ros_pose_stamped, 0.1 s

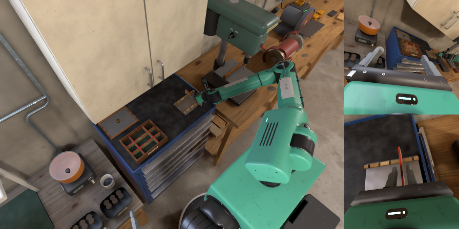R 665 -336 45, 76 2 -65, 2 -100 0, 24. L 302 437 248, 90 -35 -27, -24 -90 37, 110. Base. Camera 86 355 1134, 43 -37 -83, -66 -75 -1
right_pose: {position: {x: 0.6655, y: -0.3361, z: 0.0450}, orientation: {x: -0.909, y: -0.008, z: -0.416, w: 0.006}}
right_gripper: {position: 0.0241}
left_pose: {position: {x: 0.3019, y: 0.4370, z: 0.2479}, orientation: {x: 0.798, y: 0.009, z: 0.559, w: 0.225}}
left_gripper: {position: 0.1100}
base: {forward: 0.0000, left: 0.0000, turn_left: 0.000}

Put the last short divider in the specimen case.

right_pose: {position: {x: 0.6674, y: -0.3369, z: 0.0389}, orientation: {x: -0.911, y: -0.005, z: -0.413, w: 0.002}}
left_pose: {position: {x: 0.3014, y: 0.4369, z: 0.2480}, orientation: {x: 0.798, y: 0.009, z: 0.560, w: 0.225}}
